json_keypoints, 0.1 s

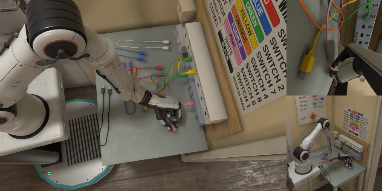R 610 -142 18, 12 -77 -63, 98 18 -3, 0, tips 21 52 177, 22 83 179, 9 62 93, -14 58 82, -31 59 74. Camera 451 -270 920, 7 32 -95, 97 -24 -1
{"arm": {"points": [594.9, -49.2, 93.5, 599.8, -143.5, 18.7, 619.5, -139.9, 18.1], "thumb": [20.9, 52.0, 176.7], "index": [22.5, 82.9, 178.9], "middle": [9.3, 61.6, 92.6], "ring": [-14.1, 58.1, 81.7], "little": [-30.7, 58.6, 74.0]}}

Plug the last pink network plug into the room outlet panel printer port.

{"arm": {"points": [593.7, -49.5, 106.9, 597.7, -143.6, 31.9, 617.9, -140.0, 31.2], "thumb": [22.7, 65.5, 172.7], "index": [25.2, 68.2, 174.0], "middle": [9.3, 63.1, 90.0], "ring": [-14.1, 59.2, 80.6], "little": [-30.3, 59.0, 72.6]}}
